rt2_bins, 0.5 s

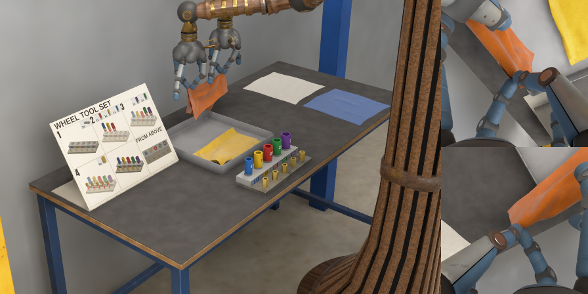R 752 -17 198, 0 0 -100, 99 17 0, 0, tips 0 5 177, 116 0 177, 0 18 176, -115 0 177. L 763 181 197, 0 0 -100, -96 -27 0, 0, tips 0 10 177, 116 0 177, 0 -8 177, -116 0 177. Base. Camera -778 1902 1166, 56 -69 -47, -78 -63 0

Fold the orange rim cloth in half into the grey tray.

0 131 172 129 128 127 134 255 128 128 128 128 128 128 128 128 128 128 128 128 127 173 128 127 129 140 255 128 128 128 128 128 128 128 128 128 128 128 128 128 128 128
